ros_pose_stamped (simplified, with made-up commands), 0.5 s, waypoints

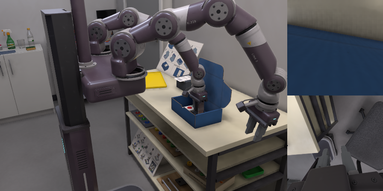R 410 -472 141, 0 22 -98, -4 -98 -22, 30. L 491 -40 19, 6 0 -100, -5 -100 0, 31. Base. Camera -246 -1017 635, 37 84 -39, 91 -41 -4
right_pose: {position: {x: 0.4098, y: -0.4717, z: 0.1412}, orientation: {x: -0.994, y: 0.023, z: 0.000, w: 0.108}}
right_gripper: {position: 0.0303}
left_pose: {position: {x: 0.4915, y: -0.0402, z: 0.0189}, orientation: {x: 0.999, y: -0.023, z: 0.029, w: 0.000}}
left_gripper: {position: 0.0313}
base: {forward: 0.0000, left: 0.0000, turn_left: 0.000}

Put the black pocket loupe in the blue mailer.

right_pose: {position: {x: 0.4101, y: -0.4719, z: 0.1409}, orientation: {x: -0.994, y: 0.023, z: 0.000, w: 0.108}}
right_gripper: {position: 0.0123}
left_pose: {position: {x: 0.4912, y: -0.0397, z: 0.0192}, orientation: {x: 0.999, y: -0.023, z: 0.028, w: 0.000}}
left_gripper: {position: 0.0463}
